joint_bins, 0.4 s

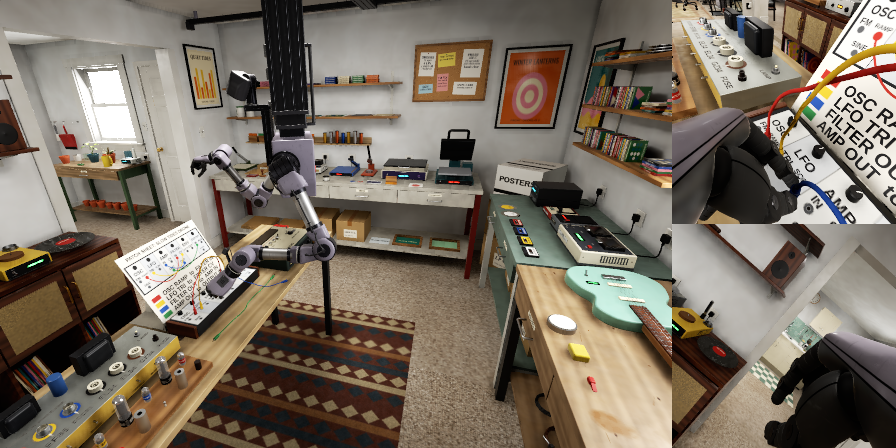R joints 28 17 124 -5 -89 16, 562 -394 1258, 44 -21 -87, 83 -27 49, 7, tips 15 31 124, 22 62 125, 5 44 74, -11 40 66, -27 38 60. L joints -30 18 123 4 -50 80, 370 316 922, 38 -51 -77, -64 -75 19, 0, tips 11 -38 124, 21 -53 126, 5 -45 63, -12 -43 56, -28 -40 51. Torso joints 724. Base. Camera -25 1498 1678, -10 -92 -38, -99 12 -3

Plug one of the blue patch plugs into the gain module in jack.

128 128 128 128 128 128 19 128 128 128 128 128 128 128 128 128 128 128 128 128 128 128 139 102 120 119 125 108 0 128 130 129 128 126 130 128 128 128 128 128 128 128 128 128 128 128 128 128
